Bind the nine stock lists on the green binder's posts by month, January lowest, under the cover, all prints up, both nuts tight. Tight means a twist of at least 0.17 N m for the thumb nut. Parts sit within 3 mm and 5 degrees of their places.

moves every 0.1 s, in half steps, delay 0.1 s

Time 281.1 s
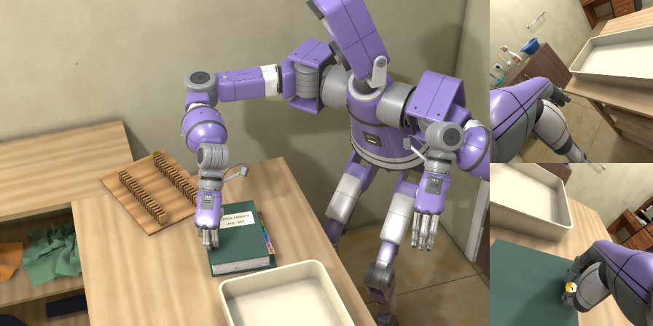C538 R468824583500600499475499403015t514532624i523559625m506564625r490543556e458771680 L592789555500600500532500595096t515512623i521394624m504394625r487393622e668776582

R493500503500516500500
hold
hold
R496498501502496500500t504515495i500496498m500489495
R496498501502492500500t501505499i500499500m500496499
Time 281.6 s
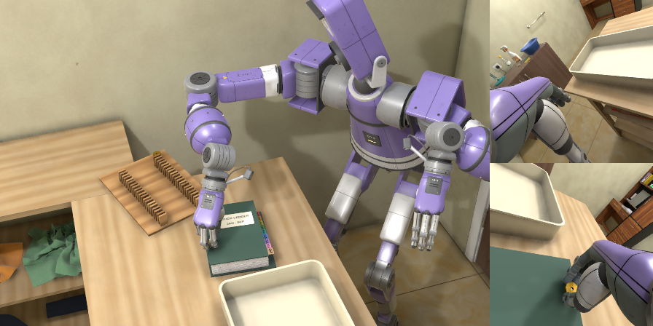C538 R467824583500600499466499406015t513532624i523559625m506564625r490543556e458771680 L592789555500600500532500595096t515512623i521394624m504394625r487393622e668776582

R496498501502490500500t500499500i500501500m500501500
R498496502502488500500t500499500i499501500
R498498502500478500500t500499500i499502500m500502500
R498498502500464500500t500498500i500502500m500502500
R498500502500442500500t500495500i500507500m500505500r500499501
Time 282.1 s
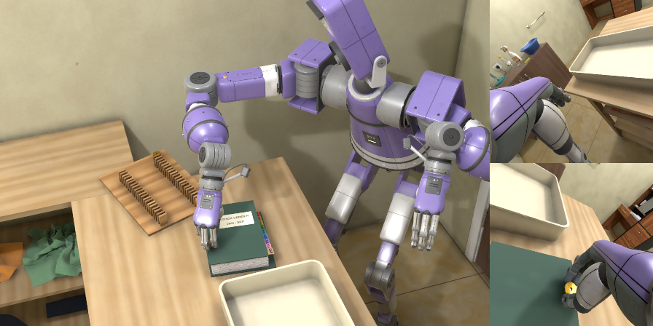C538 R467824583501600500481500402020t514529624i523562625m506566626r490543556e457772681 L592789555500600500532500595096t515512623i521394624m504394625r487393622e668776582

R498500502500424500500t501493500i500509500r500499505
R498500500500416500500t501495500r500498506e503508482
R500502500500412502500i500503500r500498506
R498500498500408502500r500499505
R498500500500402500500
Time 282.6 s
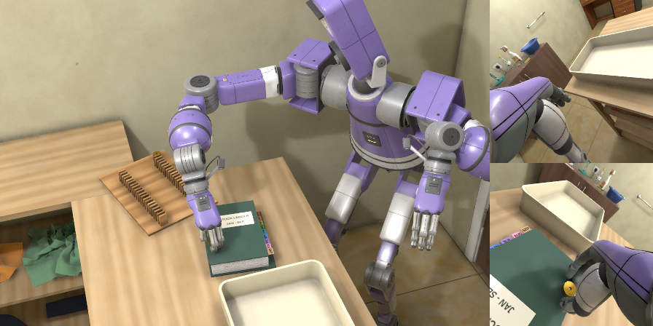C538 R466824584500600500549500413033t514523624i523571625m506571626r490540563e459775674 L592789555500600500532500595096t515512623i521394624m504394625r487393622e668776582

R500500500500404500500r500500502
R500502498500416500500r500500501
R500504498500436500500r500500501
R500502500500456502500e523490445
R500502500502474502500
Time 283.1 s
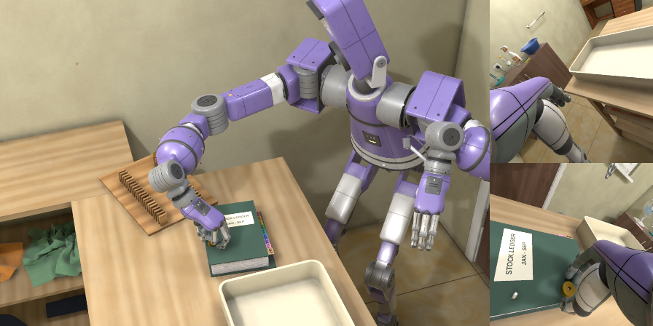C538 R466824583501600500594499467033t514523624i523570625m506571626r490540566e466776655 L592789555500600500532500595096t515512623i521394624m504394625r487393622e668776582

hold
hold
R498498500500500500500
Rt501504500i500497500m500495499
R500500500i500496500m500494499
